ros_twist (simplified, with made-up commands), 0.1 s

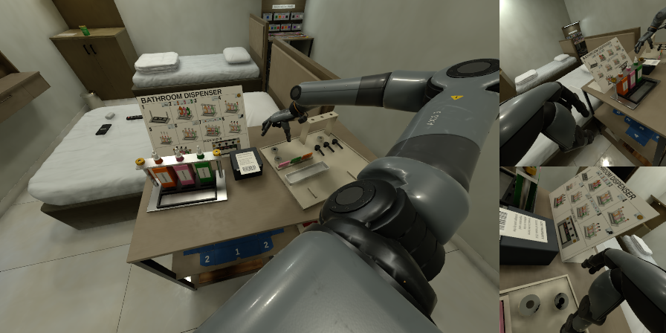R 513 -512 103, 1 -1 -100, 90 44 0, 96, tips 17 -12 122, 29 106 123, 6 106 124, -13 40 67. L 617 355 304, -16 -30 -94, -68 72 -12, 12, tips 17 -26 124, 25 -67 125, 6 -44 75, -13 -40 66. Base. Head -38 48. Camera 112 -49 564, 53 -41 -74, -62 -79 0

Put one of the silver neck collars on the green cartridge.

right_twist: {linear: {x: -0.006, y: -0.001, z: -0.046}, angular: {x: 0.00, y: 0.00, z: 0.00}}
right_gripper: {position: 0.093}
right_thumb: {thumb_x: 0.001, thumb_y: 0.066, thumb_z: 0.005}
right_index: {index_x: -0.002, index_y: -0.036, index_z: 0.005}
right_middle: {middle_x: 0.000, middle_y: -0.043, middle_z: -0.001}
right_ring: {ring_x: 0.000, ring_y: 0.000, ring_z: 0.000}
left_twist: {linear: {x: 0.000, y: 0.000, z: 0.000}, angular: {x: 0.00, y: 0.00, z: 0.00}}
left_gripper: {position: 0.012}
left_thumb: {thumb_x: 0.000, thumb_y: 0.000, thumb_z: 0.000}
left_index: {index_x: 0.000, index_y: 0.000, index_z: 0.000}
left_middle: {middle_x: 0.000, middle_y: 0.000, middle_z: 0.000}
left_ring: {ring_x: 0.000, ring_y: 0.000, ring_z: 0.000}
cmd_vel: {linear: {x: 0.000, y: 0.000}, angular: {z: 0.00}}
head: {pan: 0.00, tilt: 0.00}
